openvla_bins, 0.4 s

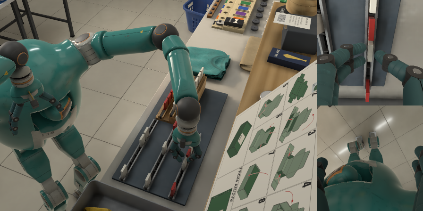R -374 38 980, -1 72 70, -80 42 -44, 126, tips 0 -75 145, 12 74 147, -12 74 147. L 91 178 1089, 2 72 70, 92 25 -29, 13, tips 0 15 145, 12 -14 146, -12 -14 147. Camera 963, 0 -71 -70

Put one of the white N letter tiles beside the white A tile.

128 128 128 128 128 128 255 128 128 128 128 128 128 128 128 128 127 135 135 128 128 128 0 128 126 128 128 133 128 128 133 128
